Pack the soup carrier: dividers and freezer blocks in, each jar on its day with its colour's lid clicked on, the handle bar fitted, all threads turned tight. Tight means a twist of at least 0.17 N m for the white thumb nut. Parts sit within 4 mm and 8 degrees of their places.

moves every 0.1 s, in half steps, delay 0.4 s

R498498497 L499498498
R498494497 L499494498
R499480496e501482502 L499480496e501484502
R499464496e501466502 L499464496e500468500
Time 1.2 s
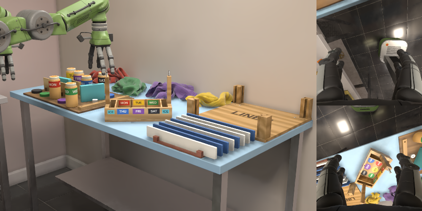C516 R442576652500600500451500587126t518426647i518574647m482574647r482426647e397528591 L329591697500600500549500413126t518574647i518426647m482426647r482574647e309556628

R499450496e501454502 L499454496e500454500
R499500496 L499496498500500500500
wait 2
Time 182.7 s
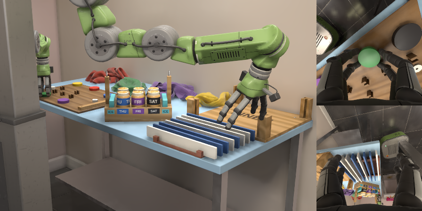C516 R562594548479594528421500439126t518426647i518574647m482574647r482426647e501538549 L354627756500600500484500599042t519529647i518471647m482472647r482528647e361553680

Lt498468485r500457477
hold
L499496498
L499484498
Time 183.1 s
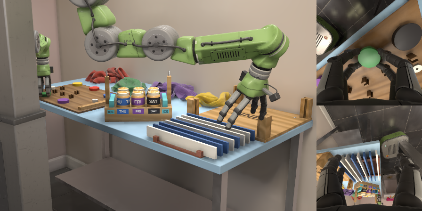C516 R562594548479594528421500439126t518426647i518574647m482574647r482426647e501538549 L354627756500600500484500599036t520525646i518473646m482475645r482525645e361553680

L500470497
L511460492
L526456484
L549460473498500501500
L570466460
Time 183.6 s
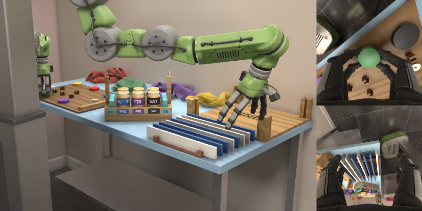C516 R562594548479594528421500439126t518426647i518574647m482574647r482426647e501538549 L354625756500600500484500599036t520525646i518473646m482475645r482525645e361553680

L584470453500502500500
L590472451
L595474450497502500500i501546475m501544476r501457477
L595474450497502500500t497468485i501546475m501544476r501457477
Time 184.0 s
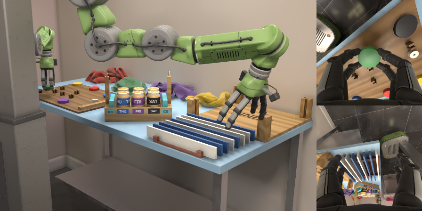C516 R562594548479594528421500439126t518426647i518574647m482574647r482426647e501538549 L362616752500600500484500599036t520525646i518473646m482475645r482525645e364555676

L595476450i501546475m501544476r501457477
L593480448499502498500i502546475m502544476r502457477
L595480447499504498500i502546475m502544476r502457477
L596478449i502546475m502544476r502457477
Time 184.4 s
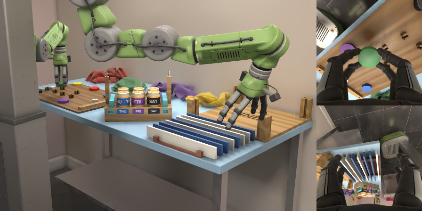C516 R562594548479594528421500439126t518426647i518574647m482574647r482426647e501538549 L385609740499600501486499599036t520525646i518473646m482475645r482525645e374560665

L595478450497502500500i502546475m502544476r502457477
L593480451497502500500i502546475m502544476r502457477
L592482450499504498500i502546475m502544476r502457477
L592480450i502546475m502544476r502457477
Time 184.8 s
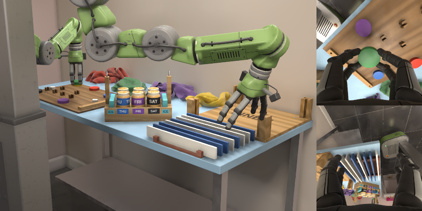C516 R562594548479594528421500439126t518426647i518574647m482574647r482426647e501538549 L403605731500600501487499599037t519525646i518473646m482474645r482525645e379561660

L593480448499502498500i502546475m502544476r502457477
L595480450499502498500i502546475m502544476r502457477
L593482448499504498500i502546475m502544476r502457477
L593482451i502546475m502544476r502457477
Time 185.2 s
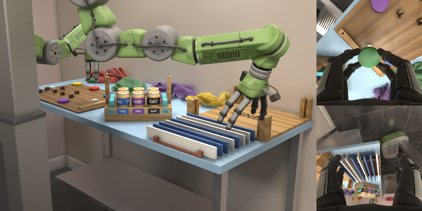C516 R563594548479594528421500439126t518426647i518574647m482574647r482426647e501538549 L424601720499600500489500599037t519525646i518473646m482474645r482525645e387560656

L592484450499502498500i502546475m502544476r502457477
L593486448499502498500i502546475m502544476r502457477
L593488448i502546475m502544476r502457477
L593490448500504497500i502546475m502544476r502457477
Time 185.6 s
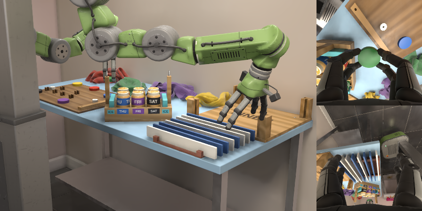C516 R563594547479594528421500439126t518426647i518574647m482574647r482426647e501538549 L445597709499600500492500600037t519525646i518473646m482474645r482525645e396558653

L593494448i502546475m502544476r502457477
L592498450i502546475m502544476r502457477
L585502454499502498500i502546475m502544476r502457477
L574504460i502546475m502544476r503457477
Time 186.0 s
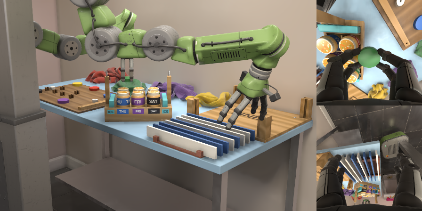C516 R563594548479594528421500439126t518426647i518574647m482574647r482426647e501538549 L469595697499600500493500600037t519525646i518473646m482474645r482525645e410554651

L554506469500502497500i503546475m503544476r503457477
L533504481i503546475m503544476r503457477
L513502491i503546475m503544476r503457477
L500500497i503546475m503544476r503457478
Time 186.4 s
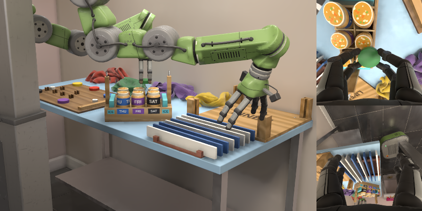C516 R563594547479594528421500439126t518426647i518574647m482574647r482426647e501538549 L486595687499600500495500600037t519525646i518473646m482474645r482525645e420550650

Li503546475m503544476r503457478
Li503546474m503544475r503457477
Li503546475m503544476r503457477
Li503546475m503544476r503457477
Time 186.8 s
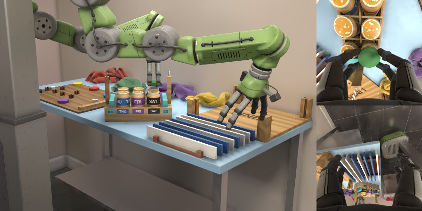C516 R563594547479594528421500439126t518426647i518574647m482574647r482426647e501538549 L493596684500600500495500600037t519525646i518473646m482474645r482525645e426547649

L496496501i503546475m503544476r503457477
Li503546475m503544476r503457478
Li503546475m503544476r503457478
Li503546475m503544476r503457478
Li503546475m503544476r503457477
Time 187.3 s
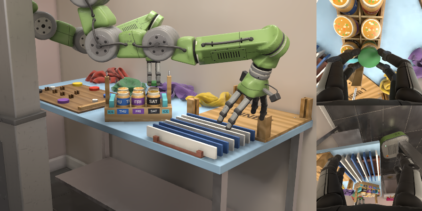C516 R563594547479594528421500439126t518426647i518574647m482574647r482426647e501538549 L493596684500600500495500600036t519525646i518473646m482474645r482525645e425547648

Li503546475m503544476r503457477
L494502499i503546475m503544476r503457477
L496506501i503546475m503544476r503457478
L497512500i503546475m503544476r503457478
L497514500501500502500i503546475m503544476r503457478
L497514500i503546475m503544476r504457477
L497514500i504546475m504544476r504457477
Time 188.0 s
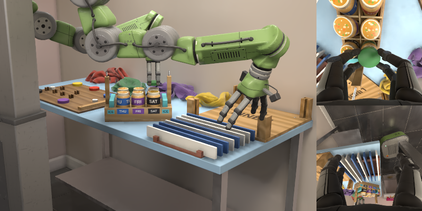C516 R563594548479594528421500439126t518426647i518574647m482574647r482426647e501538549 L493596684500600500495500600036t519525646i518473646m482474645r482525645e425548649

L497514500i504546474m504544475r504457477
L496512498i504546475m504544476r504457478
L496516498i504546475m504544476r504457478
L496524498i504545475m504544476r504457477
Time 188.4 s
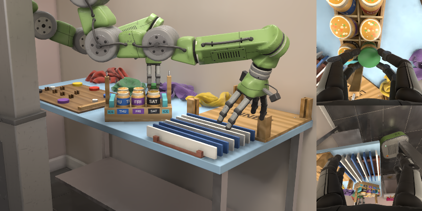C516 R563594548479594528421500439126t518426647i518574647m482574647r482426647e501538549 L493600684499600500495500600036t519525646i518473646m482474645r482525645e425548648

L494534499i504545475m504544476r504457477
L494542499i504545475m504544476r504457477
L494546499t499468485i500544477
hold
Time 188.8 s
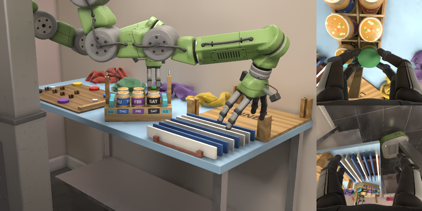C516 R562594547479594528421500439126t518426647i518574647m482574647r482426647e501537549 L493603684500600501495499600036t519525646i518473645m482474645r482525645e425549648

L496534501
L494516499
L493502500
L496488501
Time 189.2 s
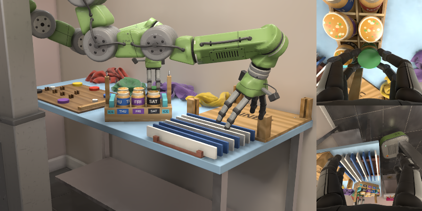C516 R562593547479594528421501439126t518426647i518574647m482574647r482426647e501538549 L493604684501600502495499600035t520525645i518474644m482475644r482525645e425549648

L494482499
hold
hold
L496492498
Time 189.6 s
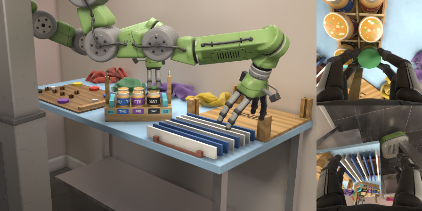C516 R563594548479594528421500439126t518426647i518574647m482574647r482426647e501538549 L493603684499600500496500600035t520525645i518474645m482475645r482525645e425549648

hold
hold
hold
hold
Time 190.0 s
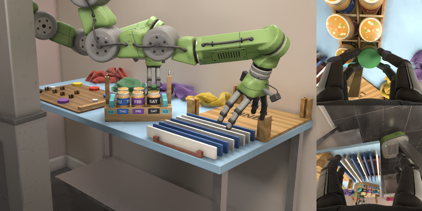C516 R562594547479594528421500439126t518426647i518574647m482574647r482426647e501537549 L493601684499600500496500600035t520525645i518474645m482475645r482525645e425549648

hold
hold
L493500497t498473489i500538483m500537483r500463482
L490506497t498479493i500530489m500529489r500470488
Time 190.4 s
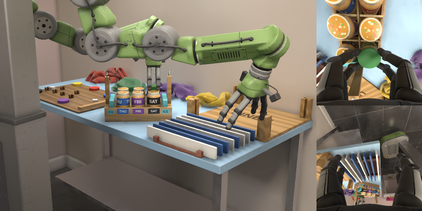C516 R563594548479594528421500439126t518426647i518574647m482574647r482426647e501537549 L493601684499600500496500600035t520525645i518474645m482475645r482525645e425549648

L492508499t498483495i500525492m500524492r500475492
L496506501t498486495i500522493m500521493r500479493
Lt498487496i500519494m500518494r500482494
Lt499488497i500517495m500516495r500484495
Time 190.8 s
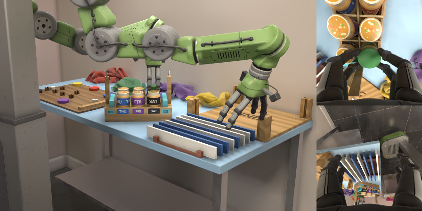C516 R563594547479594528421500439126t518426647i518574647m482574647r482426647e501537549 L493601684499600500496500600035t520525645i518474645m482475645r482525645e425549648

L496500498t499489497i500516496m500515496r500485496
Lt499490497i500514496m500514496r500486496
Lt499492498i500510497m500510497r500489497
Lt500497499i500504499m500504499r500496499
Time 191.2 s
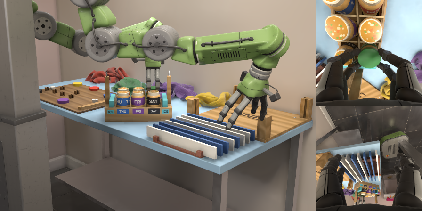C516 R563594547479594528421500439126t518426647i518574647m482574647r482426647e501537549 L492603684500600500495500600037t520526646i518473646m482474646r482526646e424550648

Lt500501500i500499500m500499500r500501500
Lt500501500m500499500
Lt500502500i500498500m500498500r500501500
Lt500502500i500498500m500498500r500502500
L497500500t499505500i500495500m500495500r500505500
Lt499505500i500495500m500495500r500506500
Lm500495500
Li500498501m500497501r500502501
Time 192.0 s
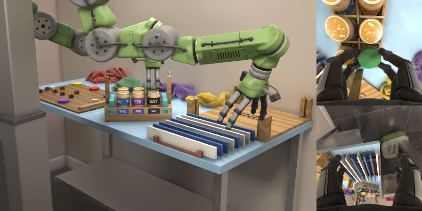C516 R563594548479594528421500439126t518426647i518574647m482574647r482426647e501538549 L492603684499600500496500600043t520529646i518471646m482472646r482529646e424550648

Lm500497501
Lt499500500m500497501
hold
hold
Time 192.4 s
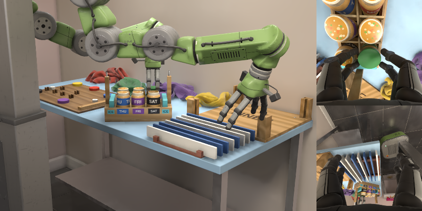C516 R563594548479594528421500439126t518426647i518574647m482574647r482426647e501537549 L492603684499600500495500600052t519534646i518466646m482467646r482535646e424550648

Lm500498501
Lm500498501
hold
hold
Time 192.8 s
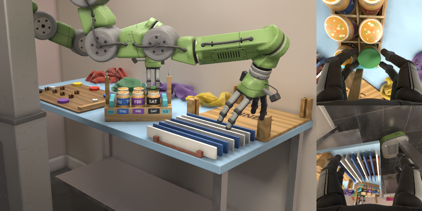C516 R563594548479594528421500439126t518426647i518574647m482574647r482426647e501538549 L492603684499600500495500600053t518534646i518466647m482466646r482535647e424550648

L496482498
L494466499m500499500
L491456501m500500499
L482456506t500502500i500498500m500499499r500502500
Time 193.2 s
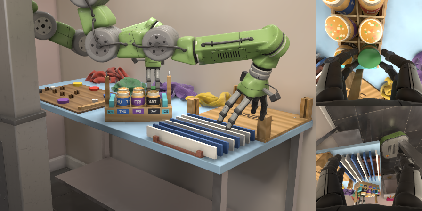C516 R563594548479594528421500439126t518426647i518574647m482574647r482426647e501538549 L492603684500600500495500600053t518534646i518466647m482465647r482534647e424550648

L463464514
L444478525500502500500m500499500
L421490534
L404498541
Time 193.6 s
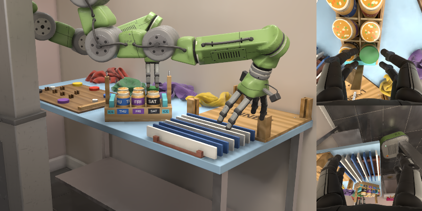C516 R563594547479594528421500439126t518426647i518574647m482574647r482426647e501537549 L491595684500600500496500600053t518535646i518466647m482465647r482535647e424548648

L395506542498502501500
L395512542
L395518542
L396524540
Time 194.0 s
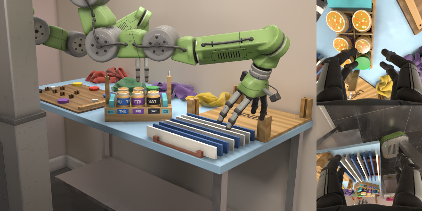C516 R563594548479594528421500439126t518426647i518574647m482574647r482426647e501537549 L476592691500600501496499600056t518536646i518464647m482464647r482536647e414553650

L396528540501502502500
L396528537
L395530535
L397532534498502501500
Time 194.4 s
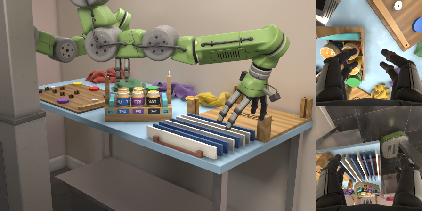C516 R562594548479594528421500439126t518426647i518574647m482574647r482426647e501537549 L453596700500600500497500600056t518536646i518464647m482463647r482536647e400558650

L398534536
L398534536501502502500
L397536534
L398534533
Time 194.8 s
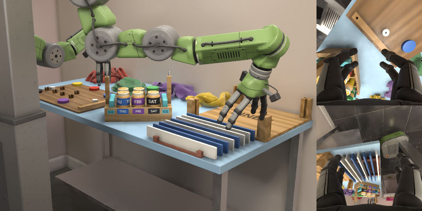C516 R562594547479594528421500439126t518426647i518574647m482574647r482426647e501537549 L431603708500600500499500600056t518536646i518464647m482463647r482536647e388563648

L398536533
L400534532501502502500
L406532530
L416528527500502500500
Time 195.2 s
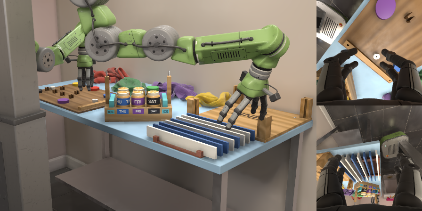C516 R563594548479594528421500439126t518426647i518574647m482574647r482426647e501538549 L412610715500600500500500600056t518536646i518464647m482463647r482536647e381566648

L436520521
L458514513
L480506507
L493500500501500502500
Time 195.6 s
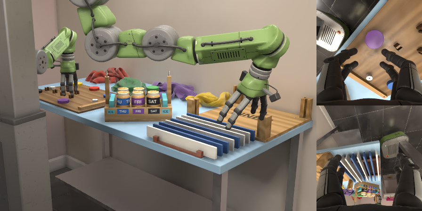C516 R562594548479594528421500439126t518426647i518574647m482574647r482426647e501538549 L391617722500600500501500600056t518536646i518464647m482463647r482536647e375568648

hold
hold
hold
hold
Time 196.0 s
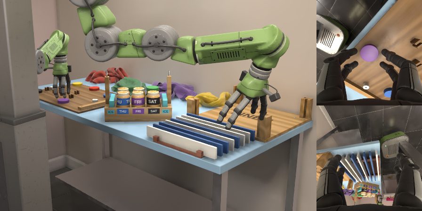C516 R562594548479594528421500439126t518426647i518574647m482574647r482426647e501538549 L384620725500600500501500600056t518536646i518464647m482463647r482536647e372569650

L500502500
hold
hold
hold
L497508500
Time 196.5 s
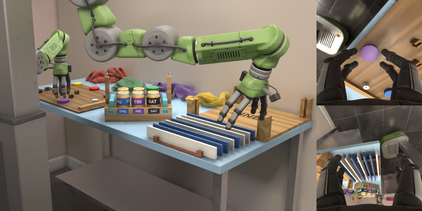C516 R562594548479594528421500439126t518426647i518574647m482574647r482426647e501538549 L384619724499600500501500600056t518536646i518464647m482463647r482536647e372569650

L498516501
L498524501
L497530500
L497526500
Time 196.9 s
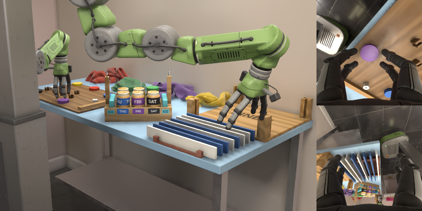C516 R563594548479594528421500439126t518426647i518574647m482574647r482426647e501538549 L384620725500600500501500600056t518536646i518464647m482463647r482536647e372569650

L497518500
L497508500502500499500
hold
hold
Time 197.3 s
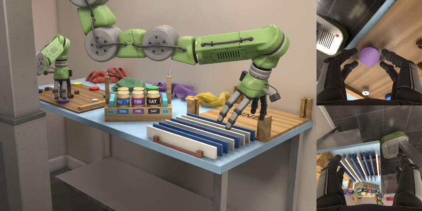C516 R562594548479594528421500439126t518426647i518574647m482574647r482426647e501538549 L384626725499600500501500600056t518536646i518464647m482463647r482536647e372570649

Lt500497500i500503500m500503500r500497500
Lt500495500i500505500m500505500r500495500
hold
Lt500495500i500505500m500505500r500495500
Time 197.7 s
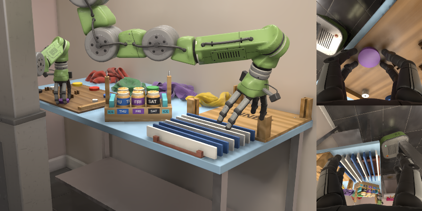C516 R562594547479594528421500439126t518426647i518574647m482574647r482426647e501538549 L384627725500600500501500600056t518536646i518464647m482464647r482536647e372571649

Lt500495500i500505500m500505500r500494500
Li500505500m500505500r500494500
Lt500496500i500505500m500505500r500494500
Lt500501500i500501500m500501500r500498500
Lt500487496i500519494m500519494r500481494
Lt500474490i500537484m500537484r500463484
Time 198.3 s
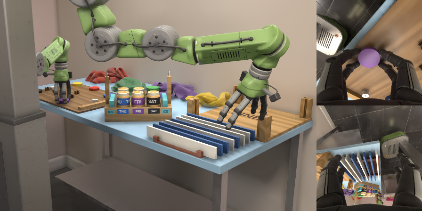C516 R563594547479594528421500439126t518426647i518574647m482574647r482426647e501538549 L384627725500600500501500600044t518529646i518469647m482469647r482531647e372571649

Lt500465484i500548474m500548474r500452473
Li500546475m500546475
Lr500454475
hold
hold
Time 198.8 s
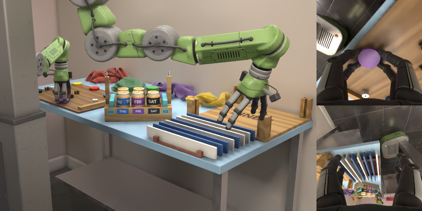C516 R563594548479594528421500439126t518426647i518574647m482574647r482426647e501538549 L384627725500600500501500600037t519526646i518474646m482473646r482527646e372571649

L500484500
L502468499
L509456496
L521450492
L543450484
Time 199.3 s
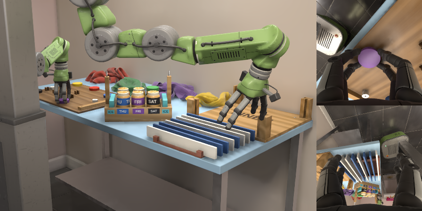C516 R562594548479594528421500439126t518426647i518574647m482574647r482426647e501538549 L384627725500600500501500600036t519525645i518474646m482474646r482526646e372571649

L565452478
L581456472
L588460469499498498500
L590464468
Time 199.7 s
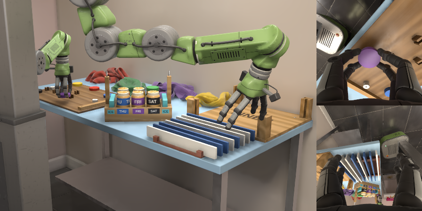C516 R562594548479594528421500439126t518426647i518574647m482574647r482426647e501538549 L387619724500600501501499600036t519525645i518474646m482474646r482526646e373569649

L590468468
L592472467
L593472466500498500500
L592472464
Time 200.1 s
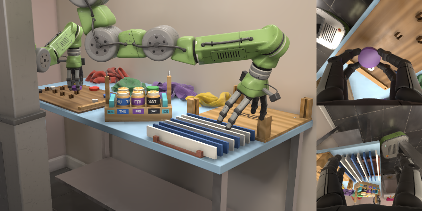C516 R563594548479594528421500439126t518426647i518574647m482574647r482426647e501538549 L406608718500600501500499600036t519525645i518474646m482474646r482526646e380566648

L591474462499498498500
L589476456
L589476452
L585478447499498498500
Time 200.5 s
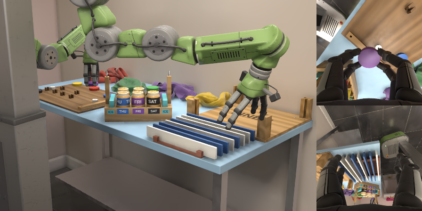C516 R562594548479594528421500439126t518426647i518574647m482574647r482426647e501538549 L427602710499600501499499600036t519525645i518474646m482474646r482526646e388562649

L580480441
L576484434
L571488427
L564494420499498498500i501545475m501545475r501455475
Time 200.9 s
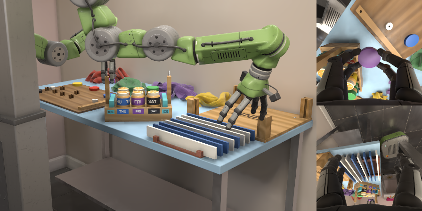C516 R563594548479594528421500439126t518426647i518574647m482574647r482426647e501538549 L447597701499600500499500600036t519525645i518474646m482474646r482526646e398559648

L557498418i501545475m501545475r501455475
L549504424500498500500i501545475m501545475r501455475
L541506434i501545475m501545475r501455475
L530508449i502545475m502545475r502455475
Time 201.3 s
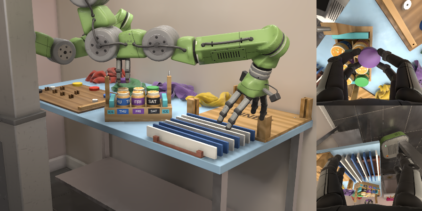C516 R563594548479594528421500439126t518426647i518574647m482574647r482426647e501538549 L464594686499600500498500600036t519525645i518474646m482474646r482526646e405557643

L518506467i502545475m502545475r502455475
L506504484i502545475m502545475r502455475
Li502545475m502545475r502455475
L497498500i502545475m502545475r502455475
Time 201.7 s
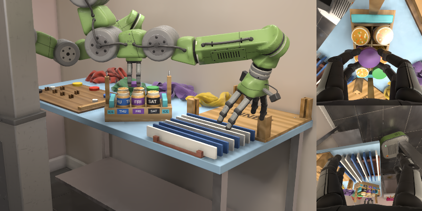C516 R563594547479594528421500439126t518426647i518574647m482574647r482426647e501538549 L475595670499600500496500600036t519525645i518474646m482474646r482526646e410559638

L497498500i502545475m502545475r502455475e490472497
Li502545475m502545475r502455475
Li502545475m502545475r502455475
Li502545475m502545475r502455475
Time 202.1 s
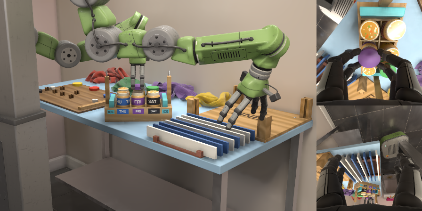C516 R563594548479594528421500439126t518426647i518574647m482574647r482426647e501538549 L477596667499600500496500600036t519525645i518474646m482474646r482526646e411559637

L497504500i502545475m502545475r502455475
L497510500t498468485i502545475m502545476r502455476
L496512501i502545475m502545476r502455476
L496512501i502545475m502545475r502455475
L497514500i502545475m502545475r502455475e500502500
L497514500i502545475m502545475r502455475e499502498
